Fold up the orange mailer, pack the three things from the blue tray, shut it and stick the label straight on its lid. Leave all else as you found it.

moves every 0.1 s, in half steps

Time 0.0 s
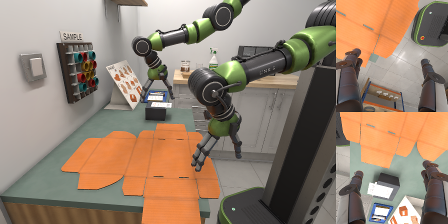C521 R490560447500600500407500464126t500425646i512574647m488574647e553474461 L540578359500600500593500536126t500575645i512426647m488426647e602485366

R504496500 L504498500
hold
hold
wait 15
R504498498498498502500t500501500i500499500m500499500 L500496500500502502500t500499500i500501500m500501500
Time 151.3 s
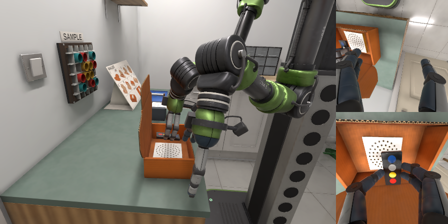C521 R503579393484598489509490401035t500475645i512528646m488526647e568522452 L516563337484595526495525403126t500575645i512426646m488426647e595536382

R500602472511514485500
R503586486511512487500
R502564494511510489500
R504542496513510489500
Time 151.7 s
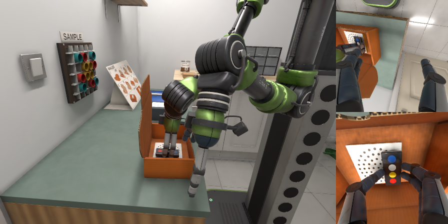C521 R503593390490599496502496400035t500475645i512528646m488526647e561513441 L516563337484595526495525403126t500575645i512426646m488426647e595536382

R504522500
R504508502508504495500
hold
hold
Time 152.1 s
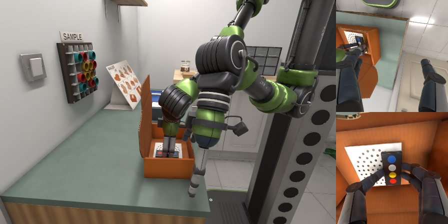C521 R503594389493600501500501400035t500475645i512528646m488526647e556504435 L516563337484595526495525403126t500575645i512426646m488426647e595536382

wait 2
Rt500511497i500495499m500486496
Rt500504499i500498500m500495499
Rt500499500i500501500m500501500
Rt500498500i500502500m500502500
Rt500497500i500503500m500503500
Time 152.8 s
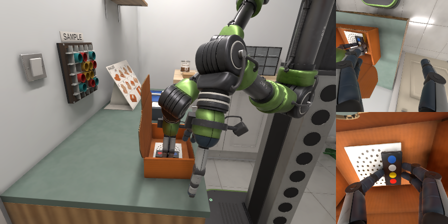C521 R503594389493600501500501400038t500474644i512529646m488528647e555504434 L516563337484595526495526403126t500575645i512426646m488426647e595536382

Rt500495500i500504500m500504500
Rt500490501i500506500m500506500
Rt500489502
R504504506t500488502i500501501m500503500
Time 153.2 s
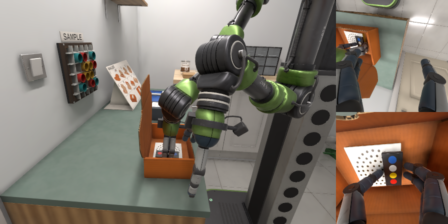C521 R503594389493600501500501400045t500471644i512534646m488533647e555504434 L516563337484595526495526403126t500575645i512426646m488426647e595536382

Rt500489502m500501500
Rt500490502
R503506508498500500500
R502500506t500493501
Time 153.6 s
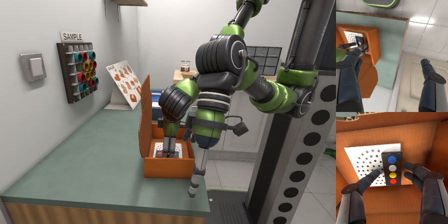C521 R503594389493600501500501400053t500465645i512534647m488534647e555504434 L516563337484595526495526403126t500575645i512426646m488426647e595536382

R502466506
R502428506
R502422504t500502500
R506446506t500505500
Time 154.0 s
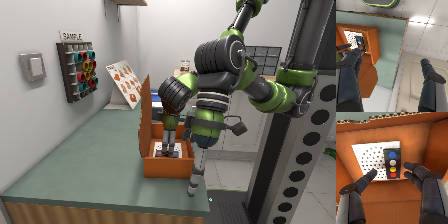C521 R503587389493600500500500400058t500459646i512534647m488534647e558509438 L516563337484595526495526403126t500575645i512426646m488426647e595536382

R506474504t500506499
hold
R502496502
hold
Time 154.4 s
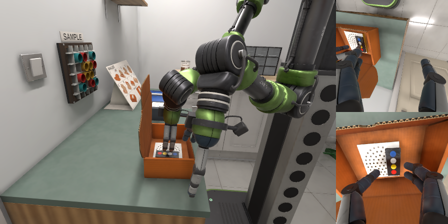C521 R503584390493600500500500400052t500464645i512534647m488534647e559510439 L516563337484595526495526403126t500575645i512426646m488426647e595536382

hold
hold
hold
R502484504492494507500m500499500
R503470508487488513500
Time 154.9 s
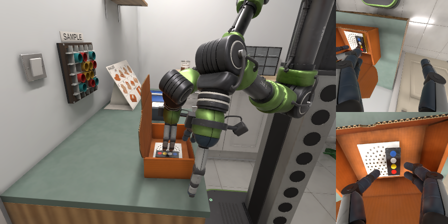C521 R503583390492600499500499400052t500465645i512534647m488534647e560511440 L516563337484595526495526403126t500575645i512426646m488426647e595536382

R505458514481484517500
R507452516479482522500
R507452518477482522500
R506452522479480522500
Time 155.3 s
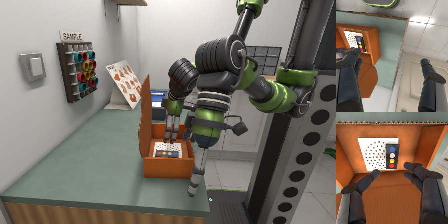C521 R503577391483598488510489401052t500465645i512534647m488533647e568521449 L516563337484595526495526403126t500575645i512426646m488426647e595536382

R508456556485482521500
R511460593491486519500
R515472627499490514500
R516482643505494510500
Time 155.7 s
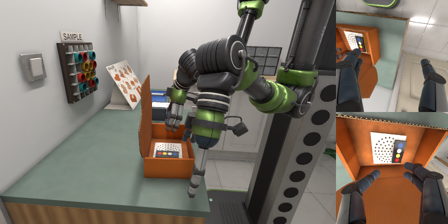C521 R504570402475594479520484403052t500465645i512534647m488533647e576529463 L516563337484595526495526403126t500575645i512426646m488426647e595536382

R517490649510498505500
R517494651512502503500
R517496651514504499500
R517496651516506497500
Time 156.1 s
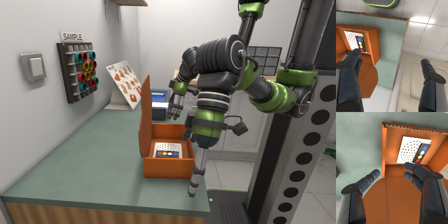C521 R506569426473595484521490403052t500465645i512534647m488533647e585534477 L516563337484595526495526403126t500575645i512426646m488426647e595536382

R515496651516508495500
R515496649514510493500
R511496650513514489500
R507496650511516487500
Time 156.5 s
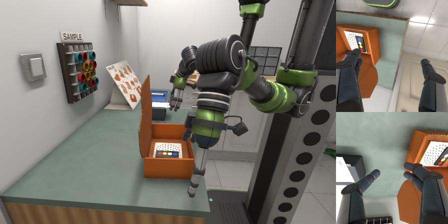C521 R508568450476597492516496401052t500465645i512534647m488533647e592536485 L516563337484595526495526403126t500575645i512426646m488426647e595536382

R497498651511516485500
R487500649509514485500
R477500648507514485500
R471500648505514488500
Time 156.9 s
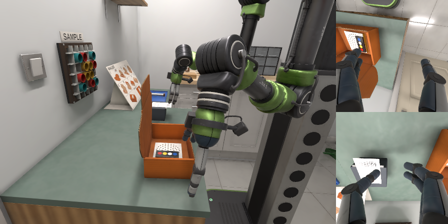C521 R507568471482598498509499400052t500465645i512534647m488533647e594536488 L516563337484595526495526403126t500575645i512426646m488426647e595536382

R467500649503514488500
R467500649503512488500
R465500649501512490500
R465500649501510492500
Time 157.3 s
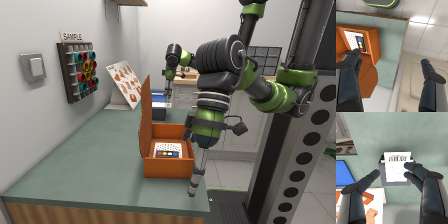C521 R500569497490600500501500400052t500465645i512534647m488533647e589536489 L516563337484595526495526403126t500575645i512426646m488426647e595536382

R465500649
R465500649502504498500
R465500649
R465500649502504500500
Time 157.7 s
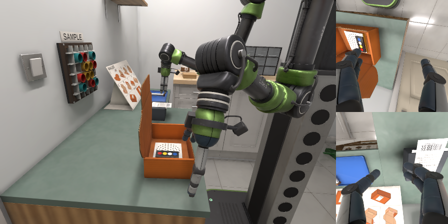C521 R495569520493600500498500400052t500465645i512534647m488533647e581535492 L516563337484595526495526403126t500575645i512426646m488426647e595536382

R465500649
R465500649
R465500649
R465498649500502502500
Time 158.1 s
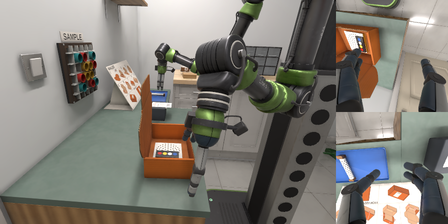C521 R489569543493600500496500400052t500465645i512534647m488533647e572532499 L516563338484595526495525403126t500575645i512426646m488426647e595536382

R465498649
R465498649
R465498649502502502500
R465498649
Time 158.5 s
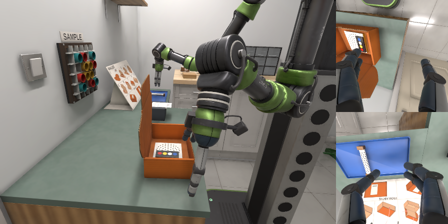C521 R483569566493600500496500400052t500465645i512534647m488533647e562527510 L516563338484595526495525403126t500575645i512426646m488426647e595536382

R464498647
R468498639
R477498602502502502500
R486496557
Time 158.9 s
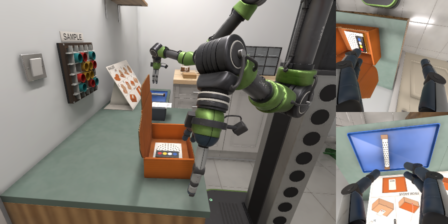C521 R478570588493600500495500400052t500465645i512534647m488533647e552518522 L516563338484595526495525403126t500575645i512426646m488426647e595536382

R494496523
hold
R500498500500500500500
hold
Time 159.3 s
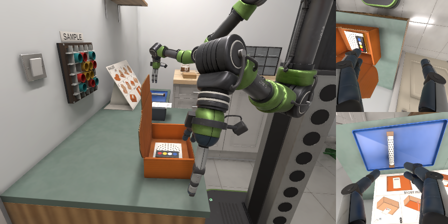C521 R477570591493600501494500400052t500465645i512534647m488533647e551516524 L516563338484595526495525403126t500575645i512426646m488426647e595536382

hold
hold
hold
R502496498
R506518498500502500500t500505500i500495500m500495500
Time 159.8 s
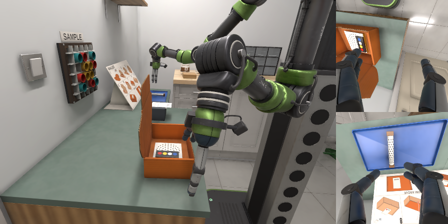C521 R476570591493600500495500400052t500465645i512534647m488533647e551516524 L516563338484595526495525403126t500575645i512426646m488426647e595536382

R514558499500504500500
R518598499500506500500i500495500m500495500
R522620500500508500500i500497499
R518618499t500509498i500492498m500493498
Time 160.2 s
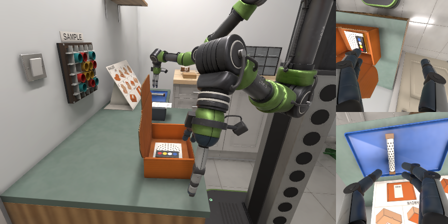C521 R478579591493600500492500400043t500469645i512529647m488529647e551516524 L516563338484595526495525403126t500575645i512426646m488426647e595536382

R512598499t500503499i500497499m500497499
R508574497t500507499i500494499m500494499
R504554498t500497501i500503501m500503501
R504536498
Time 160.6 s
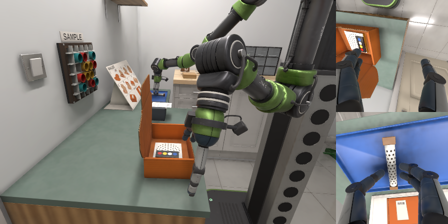C521 R480596591493600500490500400031t500475644i512524646m488524646e549514526 L516563338484595526495525403126t500575645i512426646m488426647e595536382

hold
R502506500
hold
Ri500502501
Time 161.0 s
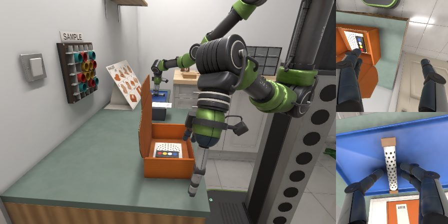C521 R480598591493600500490500400038t500472645i512526646m488527647e548513527 L517563338483595526495525403126t500575645i512426646m488426647e595536382

hold
Rt500499501i500503501
Rt500504500i500497501m500495500
hold
Rt500505500m500495500
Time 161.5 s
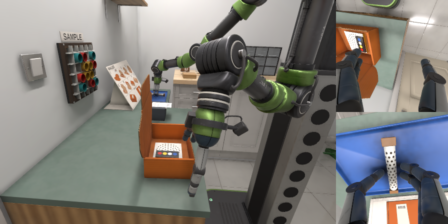C521 R480598591493600500490500400033t500475645i512526646m488524647e548513527 L516563337484595526495525403126t500575645i512426646m488426647e595536382

Rt500504500i500496500m500495500
Rt500504500i500496500m500495500
Rt500504500m500495500
Rt500504500m500495500
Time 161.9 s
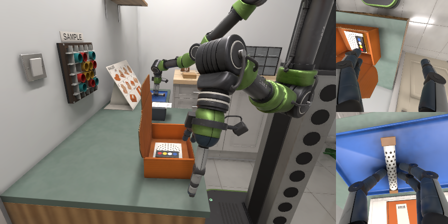C521 R479598591493600500490500400025t500479645i512524646m488518647e548513527 L516563337484595526495525403126t500575645i512426646m488426647e595536382

Rt500504500i500496500m500495500
Rt500504500m500495500
Rt500504500i500501501m500498500
Rt500505498i500498500m500496498
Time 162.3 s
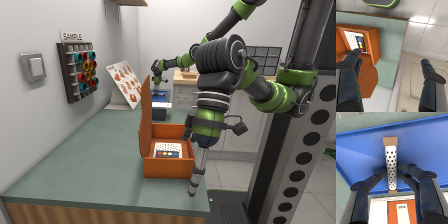C521 R479598592493600501490500400020t500482645i512522646m488516647e548513527 L516563338484595526495525403126t500575645i512426646m488426647e595536382

Rt500510496i500494498m500491496
Rt500514494i500490497m500487495
R504504498m500487495
Rm500486495
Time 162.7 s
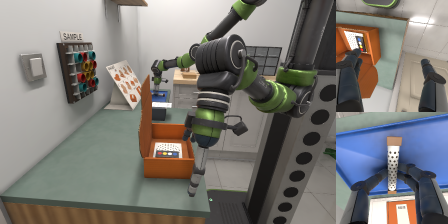C521 R479598591493600501490500400015t500485644i512519645m488515646e548513527 L516563338484595526495525403126t500575645i512426646m488426647e595536382

Rt500512495
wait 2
R504458500
R504412496
R505372488
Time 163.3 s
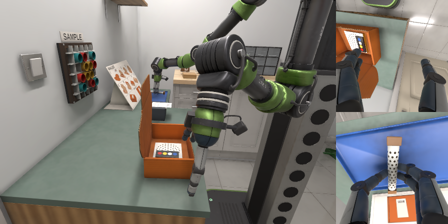C521 R479591592493600501490500400015t500485644i512519645m488515646e550515525 L516563338484595526495525403126t500575645i512426646m488426647e595536382

R510366467
R517390433
R525424398500498500500
R529456372
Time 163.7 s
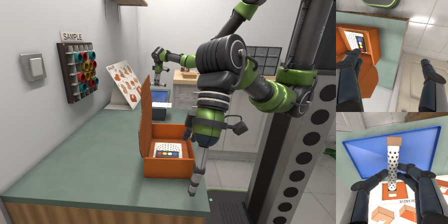C521 R482575581493600501491501400015t500485644i512519645m488515646e556522518 L516563338484595526495525403126t500575645i512426646m488426647e595536382

R532476359
R534486353498496500500m500485494
R535490351
R535492351498496498500
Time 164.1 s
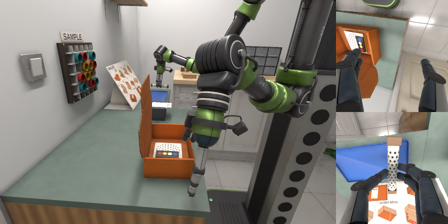C521 R487572559492600501492501400015t500485644i512519645m488515646e566529506 L516563338484595526495525403126t500575645i512426646m488426647e595536382

R536492353500496498500
R534492353
R534494353498496500500
R534494353498496500500
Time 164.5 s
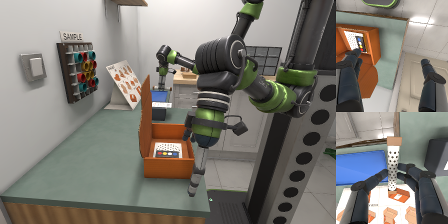C521 R492571536492600501494501400015t500485644i512519645m488515646e576533497 L516563338484595526495525403126t500575645i512426646m488426647e595536382

R534494353
R534492353498496498500
R534492353
R536492353498496498500
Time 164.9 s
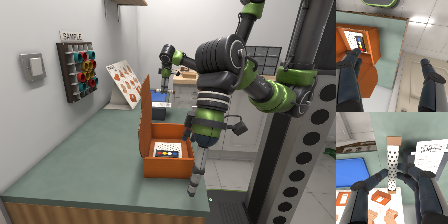C521 R497570513493600501496501400015t500485644i512519645m488515646e584535492 L516563338484595526495525403126t500575645i512426646m488426647e595536382

R536494353498496500500
R536494353498494504500
R536494353500490506500
R536494353499488510500
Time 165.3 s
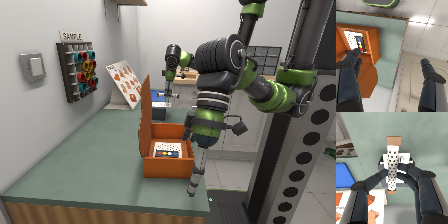C521 R503569490490600501499501400015t500485644i512519645m488515646e589536489 L516563337484595526495525403126t500575645i512426646m488426647e595536382

R536494353499486510500
R534494355497486512500
R528494354495484514500
R517498352491484515500
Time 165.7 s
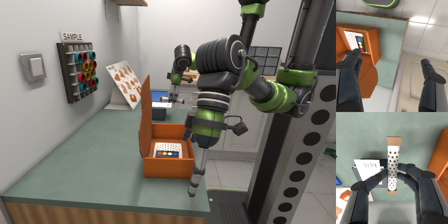C521 R507568467483599500507501400015t500485644i512519645m488515646e592536487 L516563337484595526495525403126t500575645i512426646m488426647e595536382

R507500351491484515500
R497502352489486513500
R491504352489488511500
R487504353486490507500
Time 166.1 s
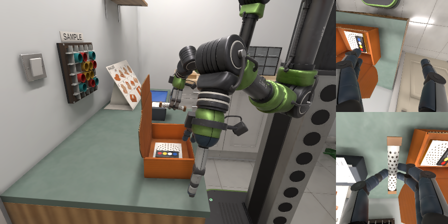C521 R507569444477597493514497401015t500485644i512519645m488515646e589536483 L516563337484595526495525403126t500575645i512426646m488426647e595536382

R485504353486492505500t500511496m500484493
R485504353486496503500
R486508355488498501500
R486524361492504495500
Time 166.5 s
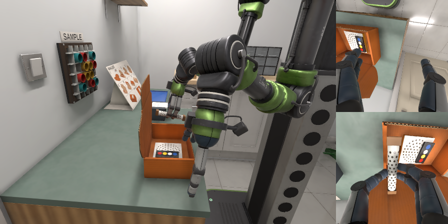C521 R504570420476596487517491402015t500485644i512518645m488515646e581533473 L516563337484595526495525403126t500575645i512426646m488426647e595536382

R487548377497508486500
R487582407503514482500
R492606440507516479500
R496604468509514483500
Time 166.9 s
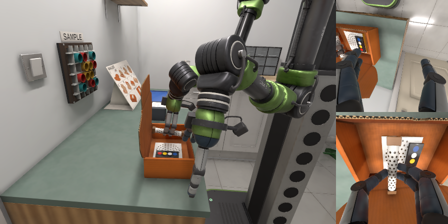C521 R502581406483598489510491401015t500485644i512518645m488515646e571527459 L516563337484595526495525403126t500575645i512426646m488426647e595536382

R499588486509512485500
R500564494511512487500
R500544496513514487500
R500524498511510489500
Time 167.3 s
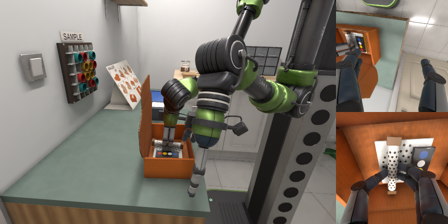C521 R502593404490599497502497400015t500485644i512518645m488515646e565521452 L516563337484595526495525403126t500575645i512426646m488426647e595536382

R502510500508506493500
hold
hold
hold
hold
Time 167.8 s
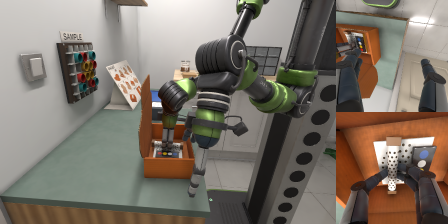C521 R502594404493600500500500400015t500485644i512518645m488515646e562518449 L516563337484595526495526403126t500575645i512426646m488426647e595536382

Rt500509497i500496499m500488495 Lt500495500i500505500m500504500
Rt500503499i500499500m500496499 Lt500488500i500513500m500512500
Rt500499500i500501500m500501500 Lt500488500m500512500
Rt500498500i500502500m500502500 Lt500489500i500511500m500511500
Rt500497500i500504500m500503500 Lt500489500i500512500m500511500
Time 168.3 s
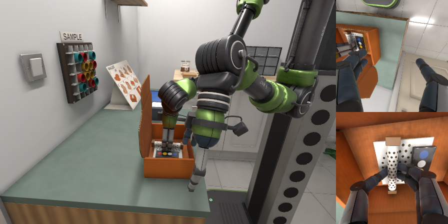C521 R502594404493600500500500400017t500483644i512519645m488516646e562518449 L516563337484595526495526403106t500562646i512440647m488439647e595536382

Rt500496500i500505500m500504500 Lt500488500i500512500m500511500
R502504504t500490501i500510501m500511500 Lt500489500i500512500m500511500
Rt500488502i500512503m500512501 Lt500489500i500512500m500511500
Rt500487502i500513503m500512501 Lt500489500i500512500m500511500
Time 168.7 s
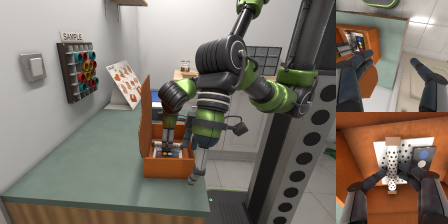C521 R502594404493600500500500400026t500479644i512523644m488521646e562518449 L516563337484595526495526403082t500550646i512452647m488450647e595536382

Rt500489502i500512503m500509501 Lt500488500i500512500m500511500
Rt500492502i500512503m500503501 Lt500488500i500512500m500511500
Rt500501500i500503502m500499500 Lt500488500i500512500m500512500
Rt500512497i500495500m500492498 Lt500489500i500505500m500512500
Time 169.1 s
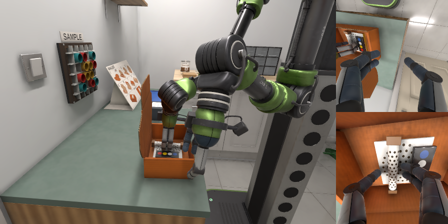C521 R502594404493600500500500400044t500468646i512527645m488530647e562518449 L516563337484595526495525403051t500534646i512468647m488465647e595536382

Rt500521494i500489498m500485497 Lt500495500i500505500m500506500
Rt500523492i500485496m500482495 Lt500496500i500504500m500505500
Rt500513496i500488498m500489498 Lt500494499i500506499m500504499
Rt500486504i500507503m500509502 Lt500498500i500502500m500503500
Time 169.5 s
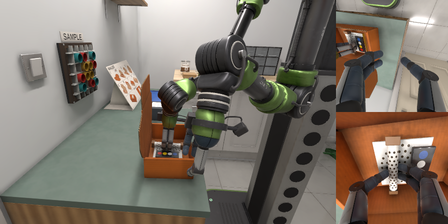C521 R502595404493600500500500400016t500486641i512519644m488518644e562518449 L516563337484595526495526403037t500527646i512473647m488473647e595536382

Rt500483505i500510504m500511503 Lm500501500
Rt500482505i500511504m500512503
Rt500490503i500511504m500504501 Lt500501500
Ri500511503
